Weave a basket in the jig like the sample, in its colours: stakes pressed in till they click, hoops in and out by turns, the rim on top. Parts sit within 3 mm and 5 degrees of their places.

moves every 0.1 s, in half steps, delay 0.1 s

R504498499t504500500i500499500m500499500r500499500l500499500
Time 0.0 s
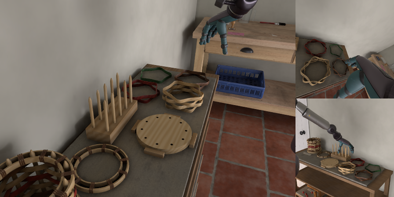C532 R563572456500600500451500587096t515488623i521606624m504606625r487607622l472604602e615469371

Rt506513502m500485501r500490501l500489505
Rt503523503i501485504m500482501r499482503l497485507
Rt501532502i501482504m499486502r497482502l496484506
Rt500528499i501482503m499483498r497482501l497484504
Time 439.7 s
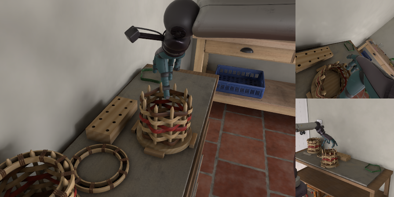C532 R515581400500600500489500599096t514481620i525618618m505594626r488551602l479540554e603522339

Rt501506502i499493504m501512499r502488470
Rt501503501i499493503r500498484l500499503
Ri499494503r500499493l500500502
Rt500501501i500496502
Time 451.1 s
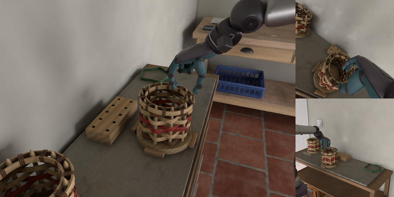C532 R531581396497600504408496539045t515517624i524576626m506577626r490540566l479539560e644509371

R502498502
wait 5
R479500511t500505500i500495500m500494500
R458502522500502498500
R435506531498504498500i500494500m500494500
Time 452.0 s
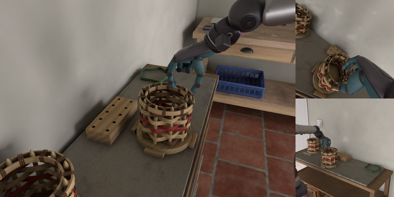C532 R528581397497600504408496539037t515520624i524573626m506572626r490540566l479539560e640509368

R426508534496504499500t500504500i500494500m500494500e394510445
R422508537496504499500t500504500i500494500m500494500
R422506537496504499500t500504500i500494500m500494500
R424504536498504498500t500504500i500494500m500494500
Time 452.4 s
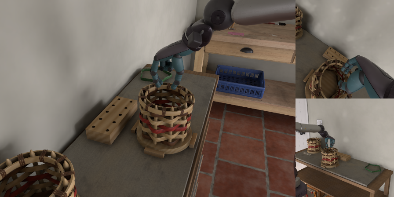C532 R516582402499600502409498541027t515524624i524566626m506566626r490540566l479539560e626510361

R428504534498504498500t500504500i500494500m500494500
R443504528498504498500t500504500i500494500m500494500
R460504519t500505500i500494500m500494500
R480500513t500505500i500494500m500494500
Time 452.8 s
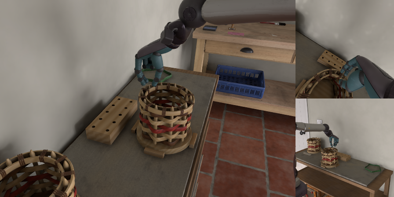C532 R504583408501600501410500543015t515529624i524559626m506558626r490540566l479539560e609515359

Rt500505500i500494499m500494499
Rt500505500i500494499m500495499
Rt500505500i500496500
Rt500505500
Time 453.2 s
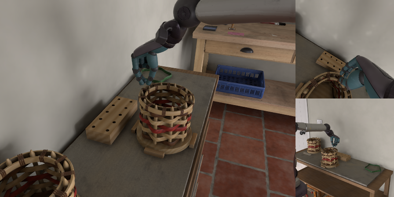C532 R502583409500600500410500543002t515535624i524552625m506551625r490540566l479539560e606516359

Rt500505500
R502502502t500505500
R502504502t500501499i500499499
R501508504t501511496i498494498m500495498r500500499l500500499
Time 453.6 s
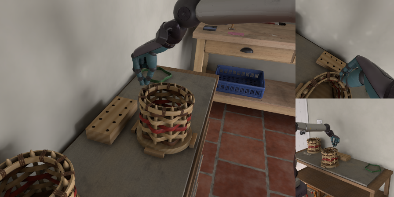C532 R502583409500600500410500543000t515540625i524551626m506551625r490540566l479539560e606516359

R501510506t503524489i496488495m499488494r500500497l501500498
R501510506t503528486i496486493m499487492l501501497
R501510504t502518492i498490495m499492495r500500497
R500508502t501509497i500494498m500497499r500500497l501501497
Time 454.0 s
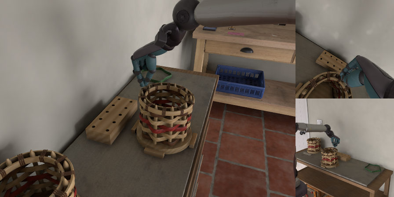C532 R502585409500600500410500543000t515544623i522550625m505548624r490540563l479539557e605516360

R502508500t500499500i501499500m500501501r500500497
R502506500r500500497l500500498
R502506500i500499499l500500498
R502506500r500501499l500501499
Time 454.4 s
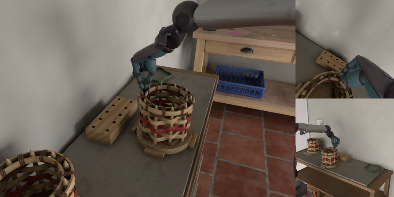C532 R502587409500600500410500543000t515541623i524550626m505549625r490540560l479540554e605517360

R502508502t500502499
R504508501l500500501
R504508501r500500501
R504508499498500500500
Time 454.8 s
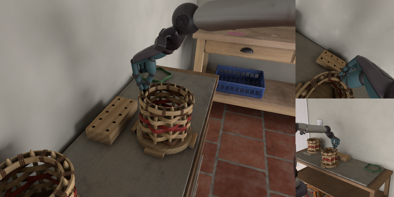C532 R502588409500600501410500543000t515541623i524550625m505549625r490541560l479541554e604517360

hold
hold
R502498502500500500500i499499500m501500500
Rt500503500i499498500m501499500
hold
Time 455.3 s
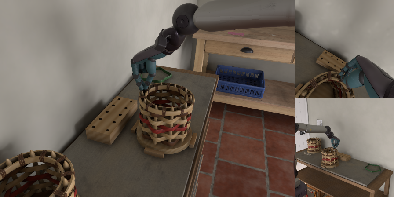C532 R502588409499600500410500543000t515541623i523550625m506549625r490541560l479540554e604517360

Rm500499499
Rm500499499
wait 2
R504504501
R502506502
R502510500
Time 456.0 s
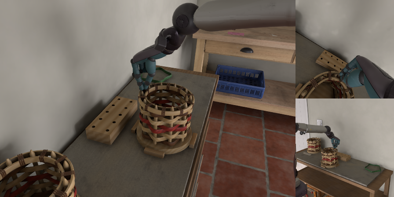C532 R502588409499600500410499544000t515541624i523550626m506549625r490541560l479540554e605517360

R502514500t501508497i499496498m500497498l500500501
R504516499t503523490i497489495m499490494
R504520501t505535480i495483491m498484490r499501499l500500499
Rt505537478i494482490m497483489r500501498l500501498
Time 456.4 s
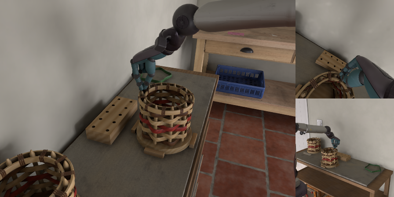C532 R501588410498600500410498544000t516543623i524549625m508548624r490541560l478540555e604517360

Rr500501497
Rt505533479l501501498
Rr500501498l500501498
Rt505531480
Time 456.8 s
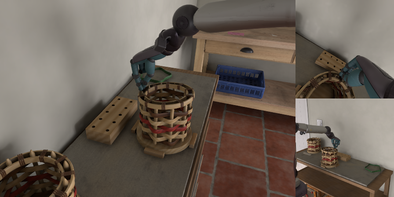C532 R501588410498600500410498544000t516548622i525549625m506547624r490542557l478542552e604517360

Rr499501499
hold
hold
Rr500500499
Rt503525485i495486493m498488492r500501498l500501498
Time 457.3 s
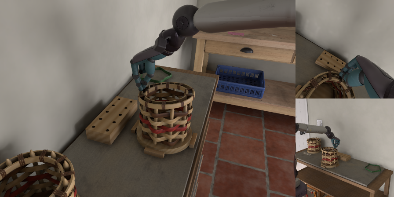C532 R501589410498600500410498544000t516548622i525549625m506547624r490543556l478542551e604517360

Rt502517490i496490496m499491495r500501498
Rt500509495i499493498m498496498r500501498l500501498
Rt499501498i501496499m497500500r500501498l500501498
Rt500513493i498492496m497495497r500501500l501499500
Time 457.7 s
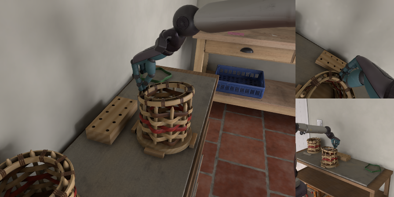C532 R501589410498600500410498544000t515545622i525549625m504547624r490544554l477543549e604517360

Rt504526484i495486492m499489492r500499502l501498502
Rt505532481i494483491m500486491
R506512499i495483490
Ri498479489
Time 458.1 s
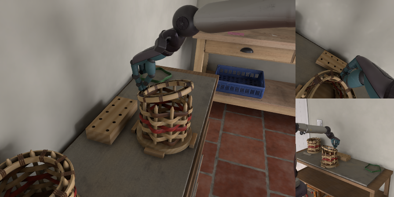C532 R501589410498600500410498544000t516548621i523551625m506547623r490543556l478542551e604517360

R506510497
Rt505530482i495482490m498485490
R506508499i495481490
hold
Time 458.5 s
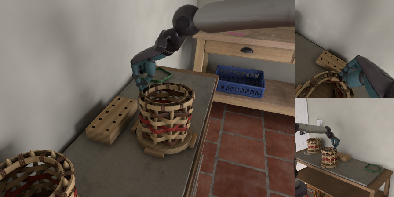C532 R501589410498600500410499544000t515548621i523550625m506547623r490543556l478542551e604517360

R506506499t503523486i496485493m498488493r500501498l500501499
Rt502515491i497489495m499492495l500501498
R504506499t500507495i499493497m498496498r500501498
R502504500t498500498i500497499m497500500r500501498l500501498
